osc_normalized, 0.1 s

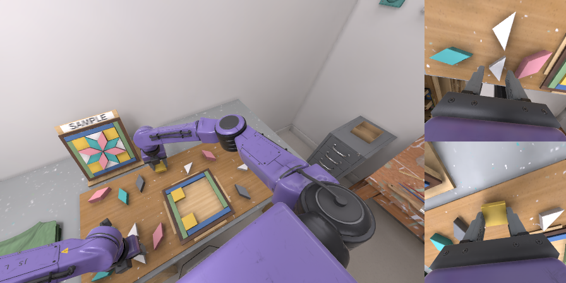R 587 -44 55, 1 0 -100, -22 -98 0, 48. L 294 154 66, 0 -1 -100, -7 -100 1, 48. Base. Camera 115 -40 718, 53 -35 -77, -54 -84 0

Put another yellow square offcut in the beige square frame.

[-0.110, -0.081, 0.020, 0.000, -0.008, 0.029, 0.19, 0.000, 0.000, 0.000, 0.000, 0.000, 0.000, -0.02, 0.000, 0.000, 0.000]
